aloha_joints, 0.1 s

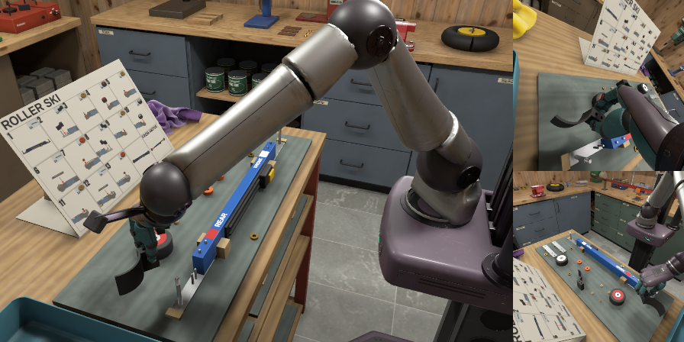R joints -38 41 5 80 -46 62 106, 554 295 108, 0 0 -100, 77 -64 0, 11, tips 16 34 124, 24 60 125, 6 60 125, -10 42 56, -22 41 51. Torso joints 680. Base. Camera 176 784 676, 27 -79 -55, -94 -33 1
[-0.670, 0.723, 0.089, 1.395, -0.811, 1.081, 1.844, 0.12, 0.016, 0.034, 0.124, 0.024, 0.060, 0.125, 0.006, 0.060, 0.125, -0.010, 0.042, 0.056, -0.022, 0.041, 0.051, 0.680, 0.000, 0.000, 0.000]

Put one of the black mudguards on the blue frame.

[-0.630, 0.580, 0.126, 1.569, -0.866, 0.937, 1.713, 0.00, 0.016, 0.048, 0.120, 0.023, 0.054, 0.123, 0.006, 0.052, 0.122, -0.011, 0.042, 0.056, -0.021, 0.041, 0.051, 0.680, 0.000, 0.000, 0.000]
